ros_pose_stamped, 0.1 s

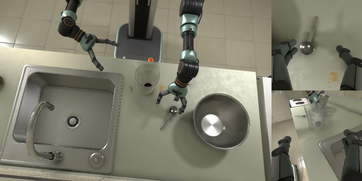R 548 -142 302, 38 86 -34, 92 -40 0, 126, tips 0 -75 145, 12 74 146, -12 73 147. L 747 182 223, 49 -16 -86, -27 -96 2, 100, tips 0 59 146, 12 -58 147, -12 -58 147. Camera 1047 2 1284, -32 1 -95, -9 100 4
right_pose: {position: {x: 0.5479, y: -0.1417, z: 0.3015}, orientation: {x: -0.685, y: -0.448, z: -0.481, w: 0.314}}
right_gripper: {position: 0.1261}
right_thumb: {thumb_x: 0.0000, thumb_y: -0.0751, thumb_z: 0.1453}
right_index: {index_x: 0.0115, index_y: 0.0737, index_z: 0.1463}
right_middle: {middle_x: -0.0115, middle_y: 0.0733, middle_z: 0.1468}
left_pose: {position: {x: 0.7468, y: 0.1820, z: 0.2227}, orientation: {x: 0.955, y: -0.130, z: 0.263, w: 0.048}}
left_gripper: {position: 0.0995}
left_thumb: {thumb_x: 0.0000, thumb_y: 0.0590, thumb_z: 0.1458}
left_index: {index_x: 0.0115, index_y: -0.0576, index_z: 0.1468}
left_middle: {middle_x: -0.0115, middle_y: -0.0577, middle_z: 0.1468}

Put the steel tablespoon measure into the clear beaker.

right_pose: {position: {x: 0.5480, y: -0.1415, z: 0.3015}, orientation: {x: -0.685, y: -0.448, z: -0.481, w: 0.314}}
right_thumb: {thumb_x: 0.0000, thumb_y: -0.0746, thumb_z: 0.1451}
right_index: {index_x: 0.0115, index_y: 0.0736, index_z: 0.1466}
right_middle: {middle_x: -0.0115, middle_y: 0.0736, middle_z: 0.1467}
left_pose: {position: {x: 0.7451, y: 0.2022, z: 0.2208}, orientation: {x: 0.957, y: -0.132, z: 0.255, w: 0.039}}
left_gripper: {position: 0.0999}
left_thumb: {thumb_x: 0.0000, thumb_y: 0.0592, thumb_z: 0.1458}
left_index: {index_x: 0.0115, index_y: -0.0576, index_z: 0.1467}
left_middle: {middle_x: -0.0115, middle_y: -0.0576, middle_z: 0.1467}
